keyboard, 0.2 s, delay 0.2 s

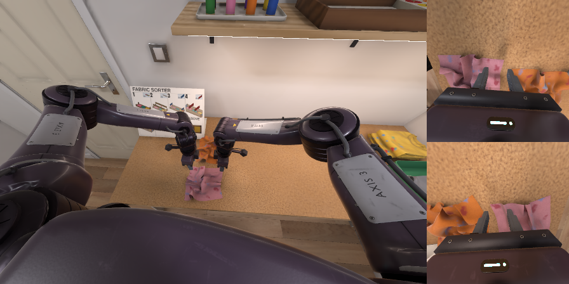R 46 667 334, -1 100 -3, -11 -3 -99, 40. L -112 667 343, 1 100 -3, 11 3 99, 42. Base. Camera 728, 0 81 59, 100 0 0

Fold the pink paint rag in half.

R> f1 L> f1
